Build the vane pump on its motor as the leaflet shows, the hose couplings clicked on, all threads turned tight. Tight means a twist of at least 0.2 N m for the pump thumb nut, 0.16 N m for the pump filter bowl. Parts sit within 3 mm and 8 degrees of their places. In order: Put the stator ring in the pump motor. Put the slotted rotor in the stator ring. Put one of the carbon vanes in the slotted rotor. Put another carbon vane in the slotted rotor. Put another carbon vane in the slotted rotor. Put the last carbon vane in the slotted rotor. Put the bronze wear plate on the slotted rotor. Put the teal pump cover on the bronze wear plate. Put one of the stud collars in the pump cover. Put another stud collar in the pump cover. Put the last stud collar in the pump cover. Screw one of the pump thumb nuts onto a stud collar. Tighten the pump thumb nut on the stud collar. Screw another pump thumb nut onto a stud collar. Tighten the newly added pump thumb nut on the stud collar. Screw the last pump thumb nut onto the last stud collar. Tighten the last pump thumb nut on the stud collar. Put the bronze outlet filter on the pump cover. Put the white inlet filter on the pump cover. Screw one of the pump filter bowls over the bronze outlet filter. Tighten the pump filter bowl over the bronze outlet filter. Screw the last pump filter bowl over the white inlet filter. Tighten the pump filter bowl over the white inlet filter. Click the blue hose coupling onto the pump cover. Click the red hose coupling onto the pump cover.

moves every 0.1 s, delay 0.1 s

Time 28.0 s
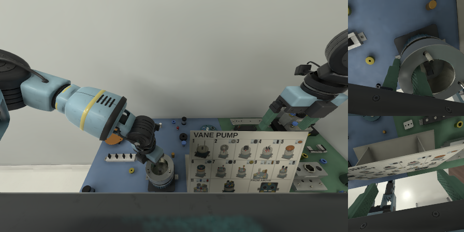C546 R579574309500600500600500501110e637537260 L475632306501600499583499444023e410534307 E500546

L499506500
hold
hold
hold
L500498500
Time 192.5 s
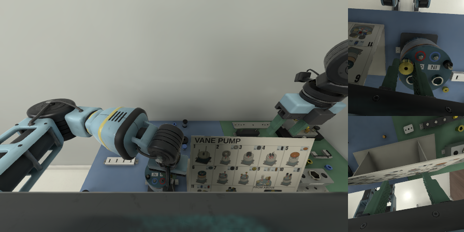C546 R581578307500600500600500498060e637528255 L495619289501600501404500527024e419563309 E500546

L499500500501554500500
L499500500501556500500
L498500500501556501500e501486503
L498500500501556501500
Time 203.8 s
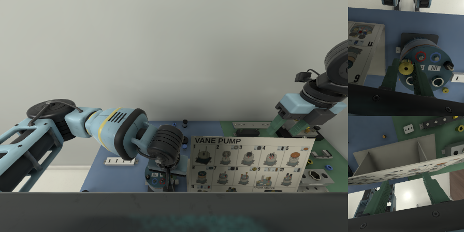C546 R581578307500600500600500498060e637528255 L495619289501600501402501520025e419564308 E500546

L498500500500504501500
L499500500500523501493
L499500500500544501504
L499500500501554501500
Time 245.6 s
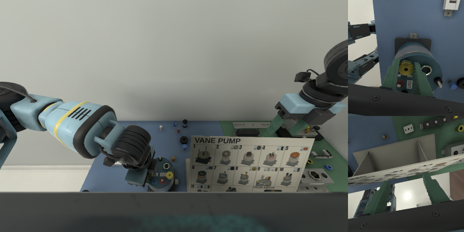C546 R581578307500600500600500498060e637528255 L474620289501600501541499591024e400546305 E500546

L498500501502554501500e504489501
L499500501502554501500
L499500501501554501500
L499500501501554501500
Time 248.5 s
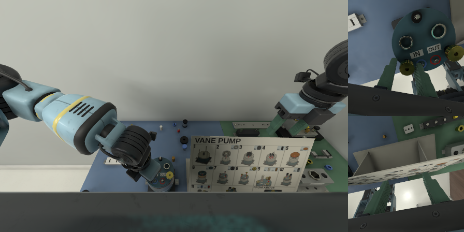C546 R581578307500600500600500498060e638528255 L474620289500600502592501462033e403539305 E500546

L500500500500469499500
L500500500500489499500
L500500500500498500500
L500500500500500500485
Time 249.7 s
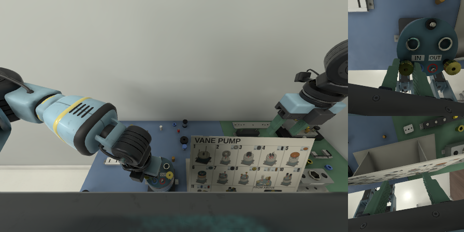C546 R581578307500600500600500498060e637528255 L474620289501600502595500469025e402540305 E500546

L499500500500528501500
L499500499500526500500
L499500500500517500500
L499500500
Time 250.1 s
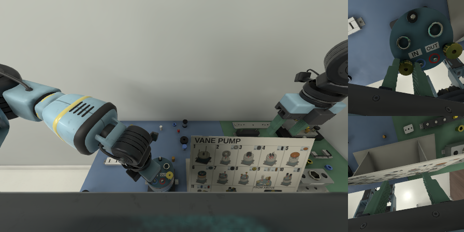C546 R581578307500600500600500498060e637528255 L474620289501600501577500436024e403538305 E500546

hold
hold
L499500500501501500510
L499500500501501500509
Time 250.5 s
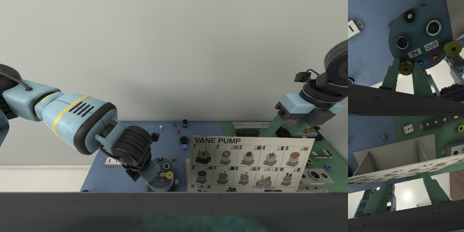C546 R581578307500600500600500498060e637528255 L474620289501600502576501435031e403538305 E500546

hold
hold
L500492501
L500477501500499500500
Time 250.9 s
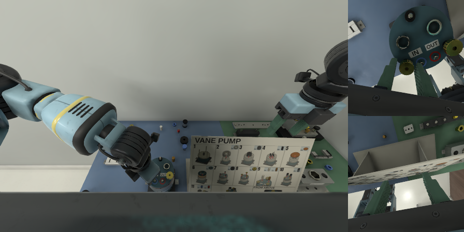C546 R581578307500600500600500498060e637528255 L474619289501600502575501434033e403537305 E500546

L495469509500496500500
L487472525500493499500e478480485
L481482538501491499507
L477493545501490499500
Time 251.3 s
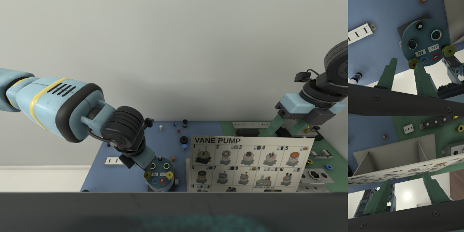C546 R581578307500600500600500498060e637528255 L469607299501600503581501442034e394530300 E500546

L476502547501490499500
L476506547502489500500
L477509546502490500500e490505494
L477510546502490499500e493505496
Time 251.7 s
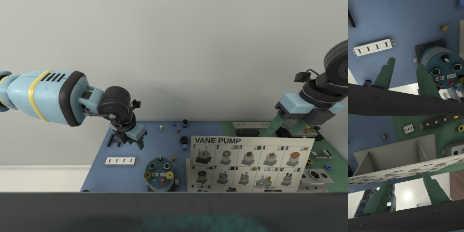C546 R581578307500600500600500498060e637528255 L459610320502600505589501455040e387533296 E500546

L476512546502490499500
L476514545502490500500
L477515545502490500500
L478516544502490500500
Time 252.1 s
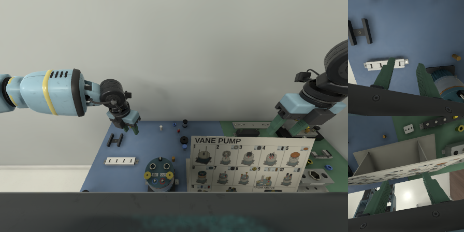C546 R581578307500600500600500498060e638528255 L449615340502600507595501470040e386537296 E500546

L478518543502490500500
L478519543502490499500
L479521543502490499500e514513510
L480524542502490500500
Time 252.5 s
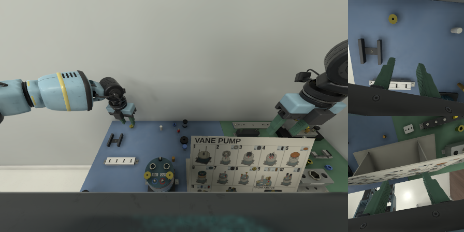C546 R581578307500600500600500498060e638528255 L440624359501600509599500485040e390544299 E500546

L481527540502490500500
L482533536502489500500
L487535528502491500500
L493536516502494501500
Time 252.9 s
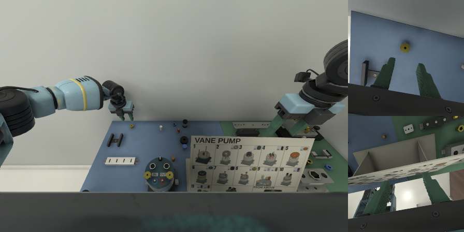C546 R581578307500600500600500498060e637528255 L433635373500599511600500498040e397551303 E500546

L498528507502496501500
L500513502501498500500
hold
hold
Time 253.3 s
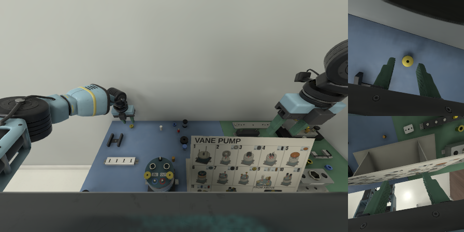C546 R581578307500600500600500498060e637528255 L431644376499599512600500503040e403559305 E500546

hold
L500501500
L501501500
L503506500499500500500
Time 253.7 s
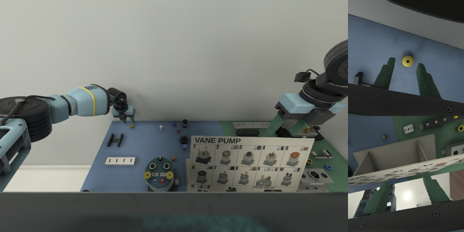C546 R581578307500600500600500498060e637528255 L432645376499599512600500503040e403559305 E500546

L505511500
L503519500
L500523500
L500519500
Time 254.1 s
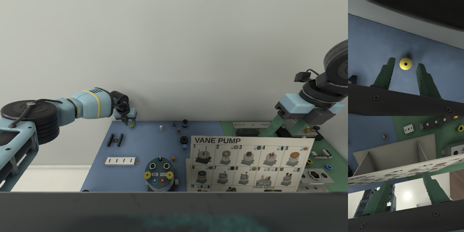C546 R581578307500600500600500498060e637528255 L433651376499599511600500503040e406562305 E500546

L501509500
hold
hold
L500500500500500500460
hold
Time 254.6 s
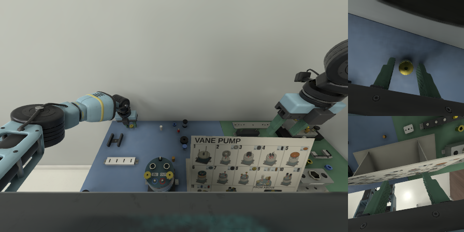C546 R581578307500600500600500498060e637528255 L433654376499599512600500503040e408566305 E500546

hold
hold
hold
hold
L501488499500497500500
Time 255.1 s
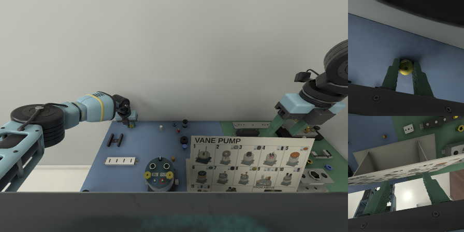C546 R581578307500600500600500498060e637528255 L433655376499599512600500503024e408566305 E500546

L503476497500494500500
L507473491500489500500
L512479484499485499500
L514482481499482499500
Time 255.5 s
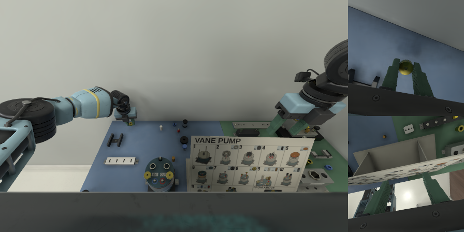C546 R581578307500600500600500498060e637528255 L435646373498599512599500516024e402558305 E500546

L515483480499482500500
L515485480499482500500e495482500
L515486479499482500500
L516486479500482500500
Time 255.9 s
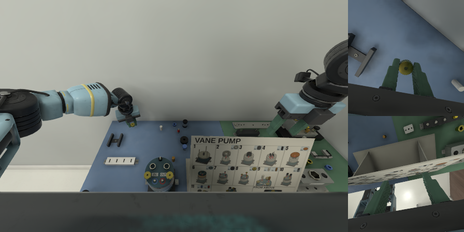C546 R581578307500600500600500498060e637528255 L441639364495599510591500542024e399550304 E500546

L516485480500482499500
L516487479499482499500
L517487479499481500500
L517487479500481500500
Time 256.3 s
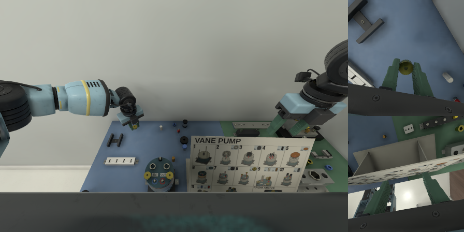C546 R581578307500600500600500498060e638528255 L448633355493599509576500565024e399545304 E500546

L517487479500482500500
L516488478499482500500
L517488478499482499500
L516488478500482500500
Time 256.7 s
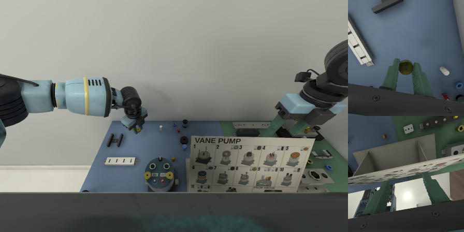C546 R581578307500600500600500498060e637528255 L455627345491599507555500584024e399542304 E500546

L516488478500482500500
L517488478499482500500
L517489478499482500500e508491502
L517489478500482500500e508490502
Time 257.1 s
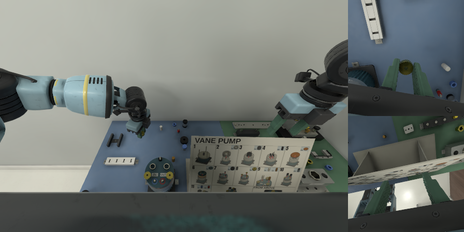C546 R581578307500600500600500498060e637528255 L462622335489599504530500595024e402538305 E500546

L517489479500482500500e508491502
L517490478499482500500
L517489478499482499500
L517490477500482499500
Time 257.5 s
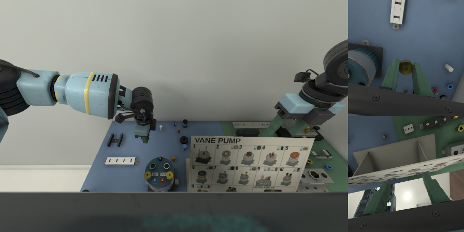C546 R581578307500600500600500498060e637528255 L469617326489599501503499600024e406535306 E500546

L517490477500482500500
L518490477500482500500
L518491477499482500500
L518493477499482500500
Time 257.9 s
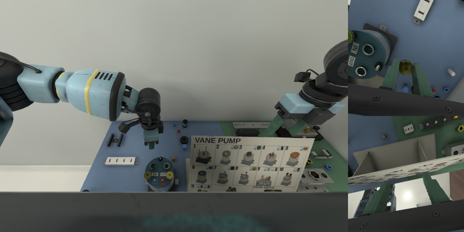C546 R581578307500600500600500498060e637528255 L477613316490599499476499597024e410533307 E500546

L517496478500482500500
L514505482500485500500
L510513488500489500500
L505511494499494500500
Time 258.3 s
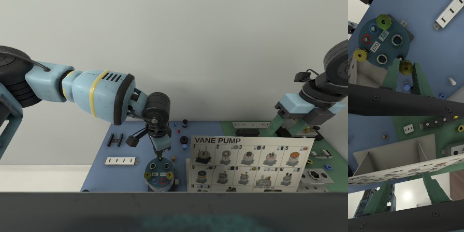C546 R581578307500600500600500498060e637528255 L483613307490599496453499588024e416534309 E500546

hold
hold
hold
hold
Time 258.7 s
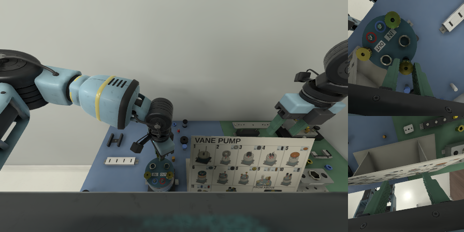C546 R581578307500600500600500498060e637528255 L484615306491599495450499587024e416534309 E500546

L499500501501500500500
L499501501
L499503500501500500500
L500505500
L500506500
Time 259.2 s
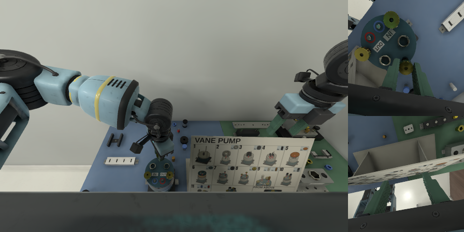C546 R581578307500600500600500498060e637528255 L484616306491599497450498587024e416535309 E500546

L500506500e503500501
L500506500
hold
hold
